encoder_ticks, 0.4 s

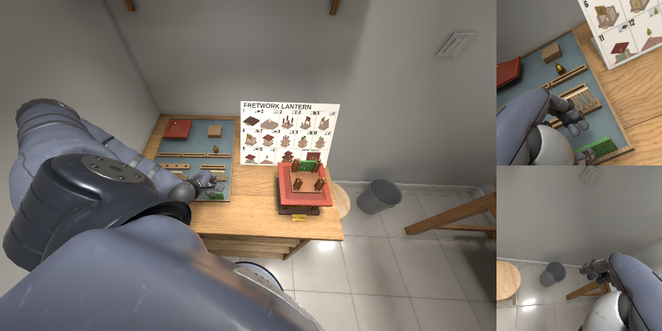R joints -20 132 28 111 101 -50 46, 529 -290 531, 0 0 -100, 100 0 0, 96, tips 15 -12 123, 21 106 124, 4 106 125, -13 107 122, -28 104 102. L joints 31 79 -99 130 -15 -66 138, 298 343 107, 12 -15 -98, -79 -61 0, 22, tips 15 -28 124, 23 -66 126, 6 -66 126, -10 -40 66, -22 -39 60. Torso joints 897. Base. Head 35 56. Camera 108 41 766, 46 32 -83, 58 -82 0
1824,3548,2363,3308,3200,1481,2575,96,15,-12,123,21,106,124,4,106,125,-13,107,122,-28,104,102,2403,2949,917,3522,1881,1297,3622,22,15,-28,124,23,-66,126,6,-66,126,-10,-40,66,-22,-39,60,897,0,0,2048,2448,2685

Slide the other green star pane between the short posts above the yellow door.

1824,3548,2363,3308,3200,1481,2575,96,15,-12,123,21,106,124,4,106,125,-13,107,122,-28,104,102,2396,2935,916,3503,1873,1299,3629,22,15,-28,124,24,-65,126,6,-66,126,-10,-40,67,-21,-39,60,897,0,0,2048,2446,2685
